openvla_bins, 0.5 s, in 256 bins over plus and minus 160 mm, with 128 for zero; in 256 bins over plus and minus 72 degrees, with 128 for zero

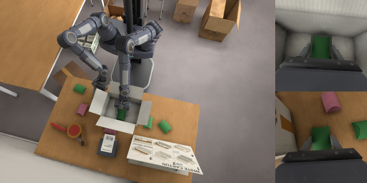R -314 26 1281, -30 80 53, -88 -44 17, 62. L -122 174 1215, -14 82 55, -97 -22 9, 70. Base. Camera 1226, -1 -35 -94

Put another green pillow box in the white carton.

135 93 99 128 128 128 139 129 108 84 128 128 128 162 128 128 128
